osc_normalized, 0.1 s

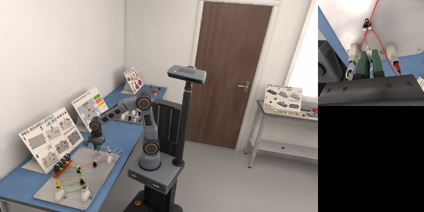R 243 -305 133, 0 -1 -100, 24 -97 1, 10. Base. Camera 1106 553 987, -82 -40 -41, -47 88 7

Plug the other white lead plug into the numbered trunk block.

[0.124, 0.036, -0.063, -0.002, -0.004, 0.009, 1.00, 0.000, 0.000, 0.000]
